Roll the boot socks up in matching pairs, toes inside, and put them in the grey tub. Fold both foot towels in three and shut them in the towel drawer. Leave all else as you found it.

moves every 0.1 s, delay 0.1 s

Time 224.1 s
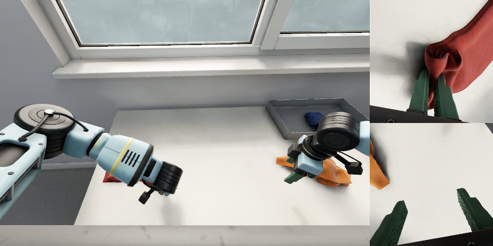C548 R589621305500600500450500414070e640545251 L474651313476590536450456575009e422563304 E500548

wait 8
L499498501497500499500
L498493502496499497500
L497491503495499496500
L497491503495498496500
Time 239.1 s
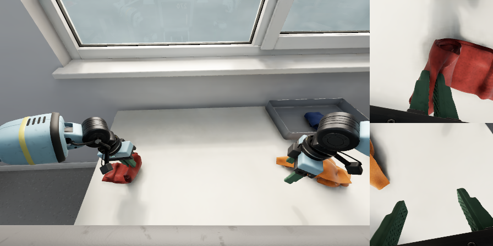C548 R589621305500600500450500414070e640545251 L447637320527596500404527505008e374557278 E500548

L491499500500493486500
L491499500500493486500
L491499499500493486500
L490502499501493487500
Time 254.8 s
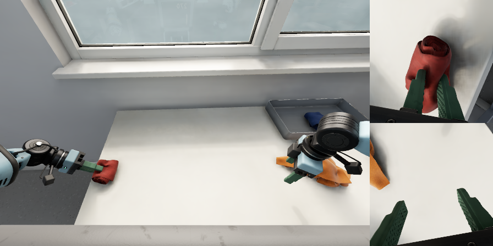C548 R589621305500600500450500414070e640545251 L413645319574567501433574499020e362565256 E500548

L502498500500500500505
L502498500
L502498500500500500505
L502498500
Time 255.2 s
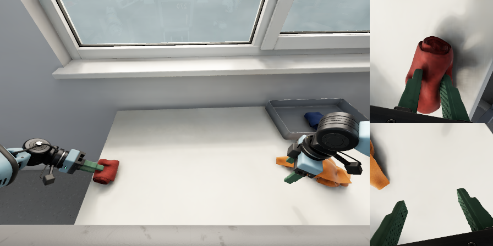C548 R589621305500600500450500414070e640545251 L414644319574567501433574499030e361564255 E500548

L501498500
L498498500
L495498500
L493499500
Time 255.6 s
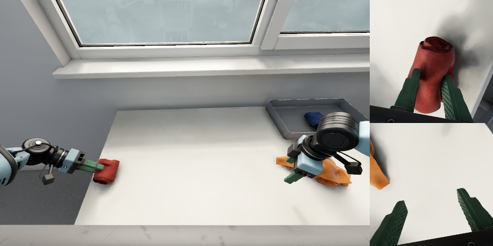C548 R589621305500600500450500414070e640545251 L414643319574567501433574499030e361564255 E500548

L493499500
L493498500
L493497500500500501507
L494493500500500506500
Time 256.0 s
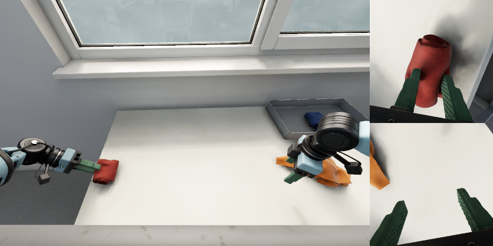C548 R589621305500600500450500414070e640545251 L410642319574567501433574499031e361563254 E500548

L495488500500500511513
L495484501500500513500
L496485500499500514509
L500490500499500515500
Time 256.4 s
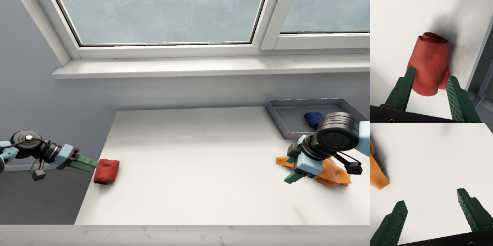C548 R589621305500600500450500414070e640545251 L408636319560580501420561499053e358557252 E500548

L505494500499501516509
L507495500499501517500
L508494501500500517510
L507494500500500517500
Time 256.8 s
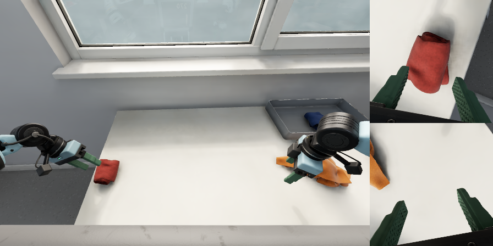C548 R589621305500600500450500414070e640545251 L411634319542591500409542499069e359555253 E500548

L507495500499500517509
L507494501499500516500
L507494501500500516509e508495519
L506494500500500517500
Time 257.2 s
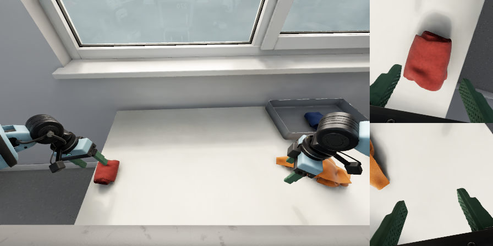C548 R589621305500600500450500414070e640545251 L414631319515599500401515499090e361553260 E500548

L506493501500500516500
L504496501499500510500
L501499500
hold
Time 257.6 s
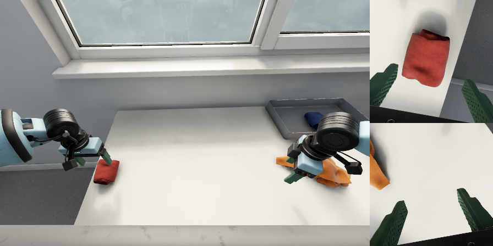C548 R589621305500600500450500414070e640545251 L416629319500600499400500498090e364552266 E500548

hold
L504509499501501500508
L507519499501501500516
L508524499
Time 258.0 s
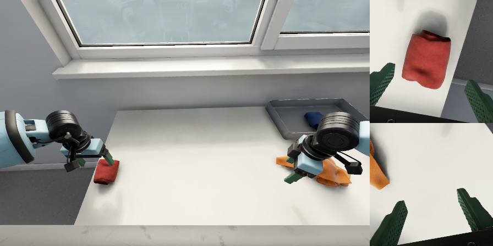C548 R589621305500600500450500414070e640545251 L417632319500600500400500499105e365553267 E500548

L507523499
L505522499
L501521500
L500520499
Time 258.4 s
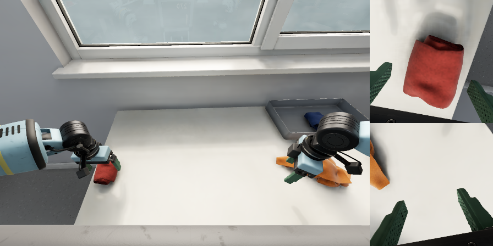C548 R589621305500600500450500414070e640545251 L419643319500600500400500499106e368558270 E500548

L500520499
L500520500
L500519500
L500512500
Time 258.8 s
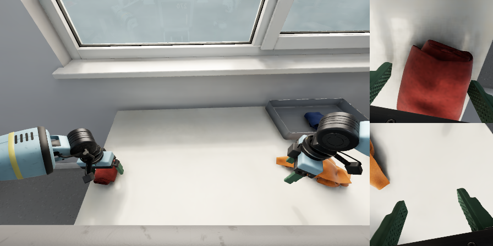C548 R589621305500600500450500414070e640545251 L419651319500600500400500499106e369562271 E500548

L500504500
hold
L500499500500500500488
hold
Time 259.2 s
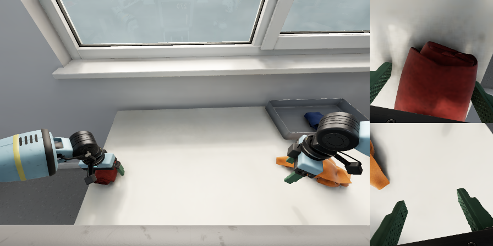C548 R589621305500600500450500414070e640545251 L419652319500600500400500499097e370563271 E500548

hold
hold
L500500500500500500488
hold
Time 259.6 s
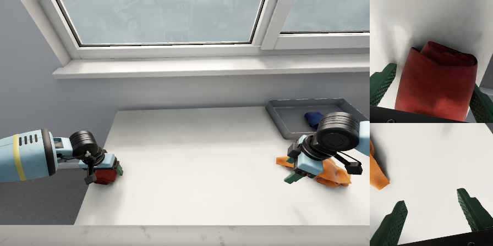C548 R589621305500600500450500414070e640545251 L419652319500600500400500499088e370563271 E500548

hold
hold
L500500500500500500488
hold
hold
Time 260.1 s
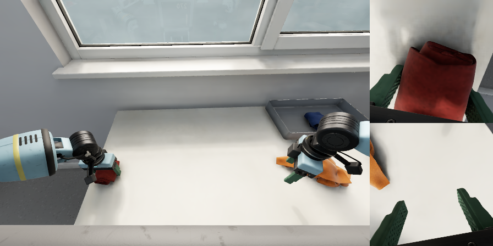C548 R589621305500600500450500414070e640545251 L419652319500600500400500499070e370563271 E500548

hold
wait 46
L500500500500500500490
L500500500500500500490
L500500500500500500497
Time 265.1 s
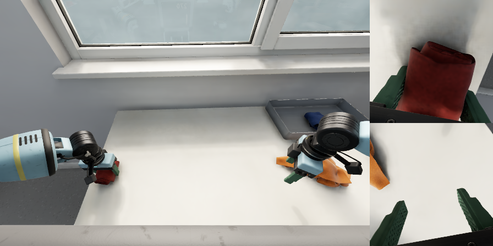C548 R589621305500600500450500414070e640545251 L419652319500600500400500499060e370563271 E500548

hold
hold
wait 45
L500500500500500500490
L500500500500500500490
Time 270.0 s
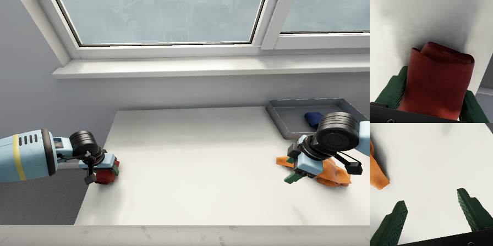C548 R589621305500600500450500414070e640545251 L419652319500600500400500499058e370563271 E500548

L500500500500500500496
hold
hold
hold
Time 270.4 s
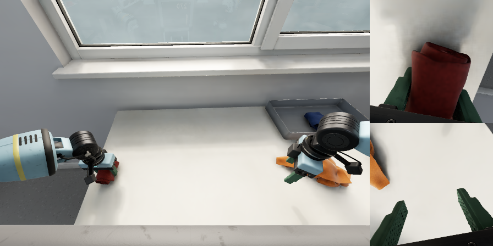C548 R589621305500600500450500414070e640545251 L419652319500600500400500499046e370563271 E500548

L500501500500500500493
hold
L500500500500500500492
hold
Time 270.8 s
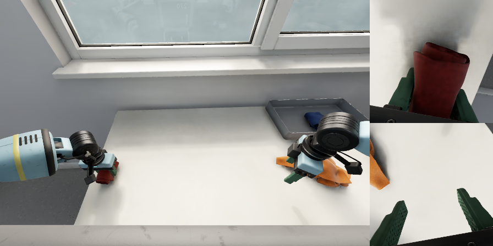C548 R589621305500600500450500414070e640545251 L419652319500600500400500499033e369563271 E500548

hold
hold
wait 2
L501491500e498493500
L503482500e497489500
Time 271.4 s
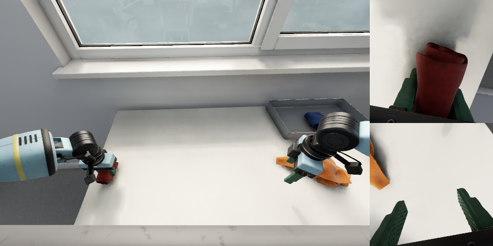C548 R589621305500600500450500414070e640545251 L419651318500600500400500499032e369562271 E500548

L504478500
L504478500
L504477501
L505477500
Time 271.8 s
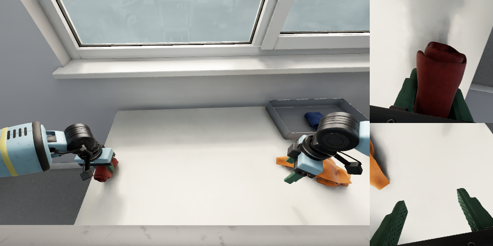C548 R589621305500600500450500414070e640545251 L421641319500600500400500499031e368558270 E500548

L510474500
L516471500
L519470501
L519470500
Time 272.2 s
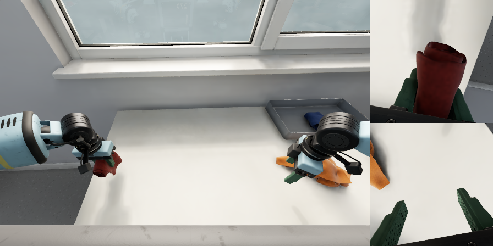C548 R589621305500600500450500414070e640545251 L426631319500600501400500499031e368555271 E500548

L520470500
L518472500e506488510
L511482500
hold
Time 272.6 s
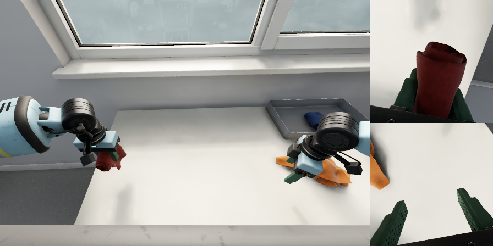C548 R589621305500600500450500414070e640545251 L434618319500600501400500499031e370551275 E500548

hold
hold
hold
hold
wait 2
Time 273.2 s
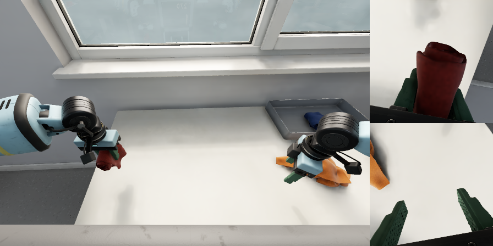C548 R589621305500600500450500414070e640545251 L434618318500600500400500499031e371550276 E500548

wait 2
B500498500
B500496500
B501494500
B501493500
B501492500
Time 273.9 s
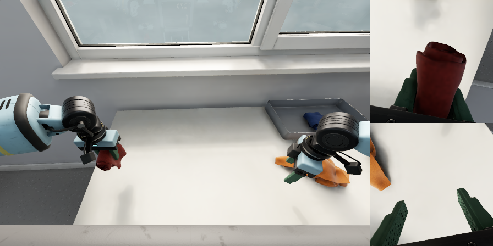C548 R590621305500600500450500414070e640545252 L434618318500600500400500499031e371550276 E500548

B501491500
B502490500
B502490500
B501490500
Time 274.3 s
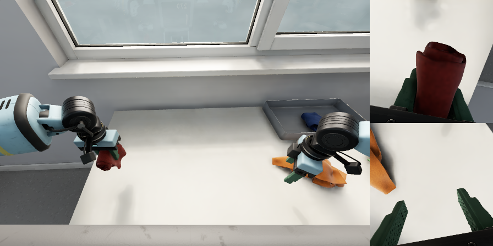C548 R590621305500600500450500414070e641545252 L434618318500600500400500499031e371550276 E500548

B501490500
B501491500
B501491500
B501492500
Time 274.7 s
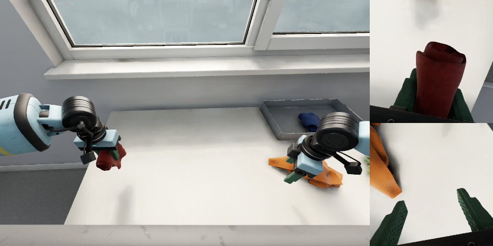C548 R589621305500600500450500414070e641545252 L434618318500600500400500499031e371550276 E500548

B501493501
B501495500
B501496500
hold
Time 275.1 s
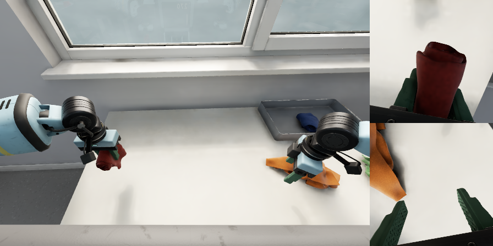C548 R589621305500600500450500414070e640545252 L434618318500600500400500499031e371550276 E500548

B500499500
B500498500
B501496500
B501494500
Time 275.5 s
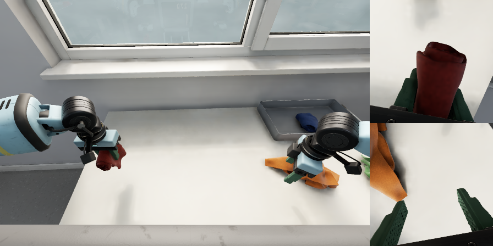C548 R590621305500600500450500414070e641545252 L434618318500600500400500499031e371550276 E500548

B501492500
B501489500
B502486500
B502484500
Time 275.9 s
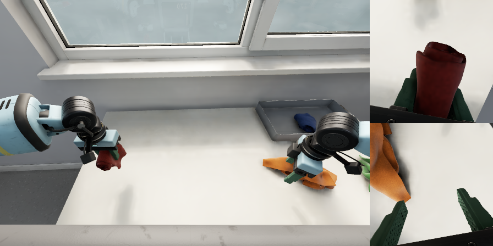C548 R590621305501600500450500414070e642545252 L434618318500600500400500499031e372550276 E500548

B503482501
B503481501
B503479500
B503476500
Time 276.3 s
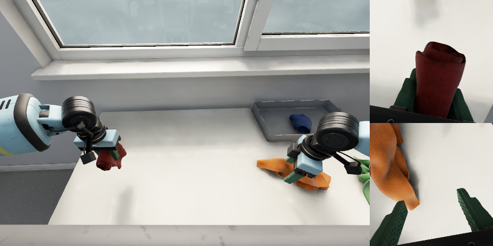C548 R589621305500600500450500414070e642545252 L434618318500600500400500499031e372550276 E500548

B504474500
B504472500
B504471500
B504469501
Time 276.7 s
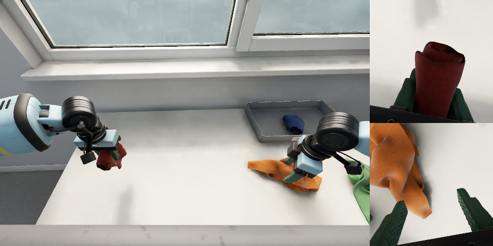C548 R589621305500600500450500414070e640545251 L434618318500600500400500499031e371550276 E500548

B504467501
B505466500
B505465500
B505464500
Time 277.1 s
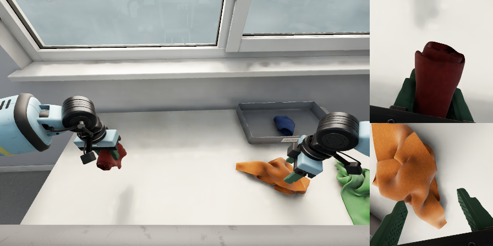C548 R589621305500600500450500414070e642545252 L434618318500600500400500499031e373550276 E500548

B505463500
B506462500
B506461501
B505460501
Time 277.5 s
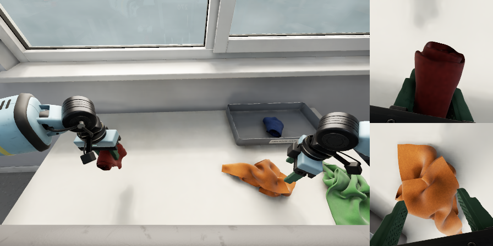C548 R589621305500600500450500414070e643545252 L434618318500600500400500499031e373550276 E500548

B505460501
B506460500
B506460500
B506460500
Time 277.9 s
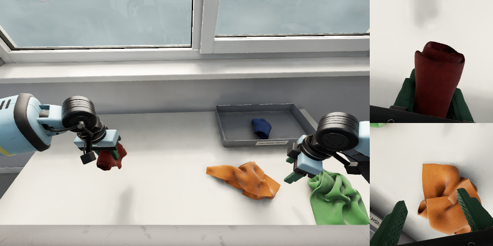C548 R589621305500600500450500414070e643545252 L434618319500600500400500499031e373550276 E500548

B505460501
B505460501
B506460500
B506461500
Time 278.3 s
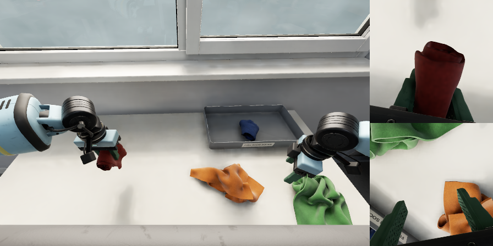C548 R589621305500600500450500414070e640545252 L434618318500600500400500499031e371550276 E500548

B505462500
B505462501
B505463500
B505465500
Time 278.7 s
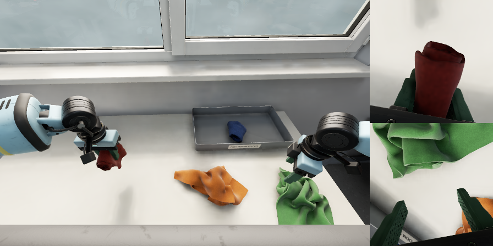C548 R589621305500600500450500414070e642545252 L434618318500600500400500499031e373550276 E500548

B505466500
B505467501
B504469501
B504471500
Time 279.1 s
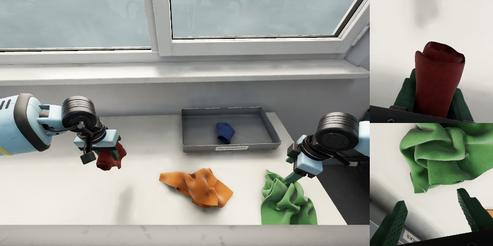C548 R589621305500600500450500414070e640545251 L434618318500600500400500499031e371550276 E500548

B504472500
B504473500
B503476500
B503478500
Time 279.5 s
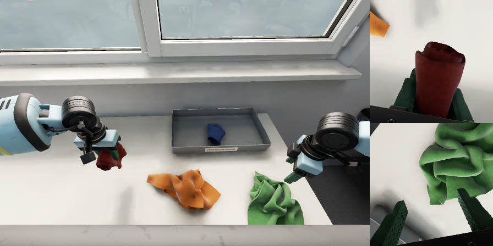C548 R589621305500600500450500414070e640545251 L434618318500600500400500499031e371550276 E500548

B503480501
B503482501
B502484500
B502486500
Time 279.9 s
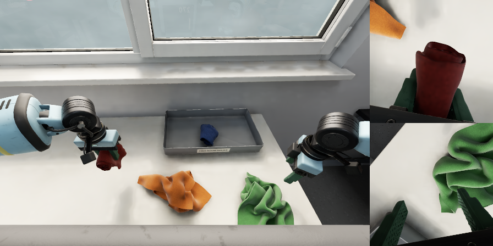C548 R589621305500600500450500414070e640545252 L434618318500600500400500499031e371550276 E500548

B501489500
B501491500
B501494500
B501496500
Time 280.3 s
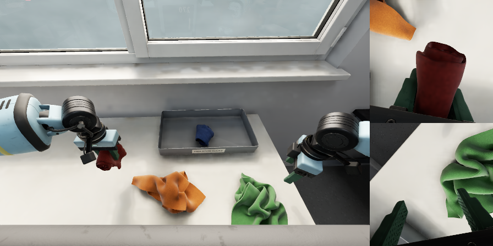C548 R589621305500600500450500414070e640545252 L434618318500600500400500499031e371550276 E500548

hold
hold
hold
L515500514501500500500
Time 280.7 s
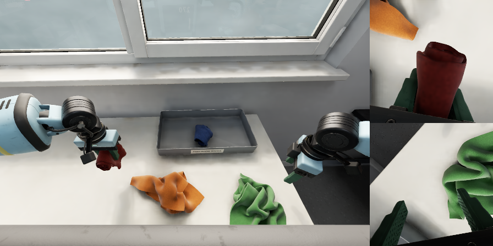C548 R589621305500600500450500414070e640545251 L434618318500600500400500499031e371550276 E500548

L532500529502500500500
L539500536502500500500
L538500535502501500500
L537500534503501500500
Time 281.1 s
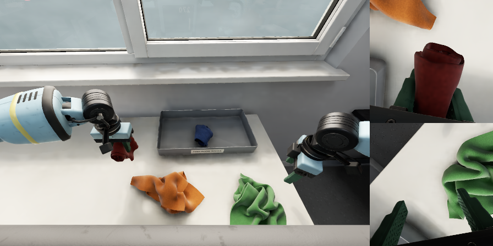C548 R589621305500600500450500414070e640545251 L445618328500600502400500499031e380552286 E500548

L537500534503500500500
L538500535503500500500e541500525
L538500535503500500500e542499522
L537500535503500500500
